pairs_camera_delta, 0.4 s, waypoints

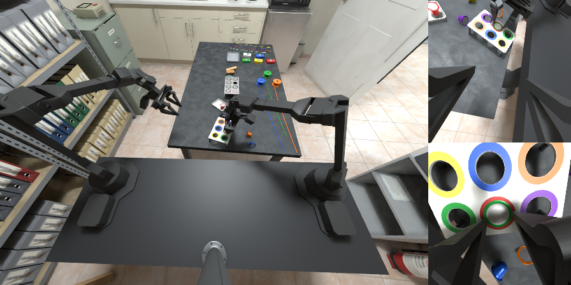R 82 -71 795, -4 53 85, 24 -82 52, 36. L -173 -156 674, 65 53 55, -3 74 -68, 66. Camera 692, 0 -54 -84

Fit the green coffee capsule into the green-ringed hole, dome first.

R: position x=-1 y=-4 z=-6 rotation rx=+0.2 ry=-0.2 rz=+0.2 grip=-4 | L: position x=+0 y=+0 z=+0 rotation rx=-0.1 ry=+0.1 rz=-0.1
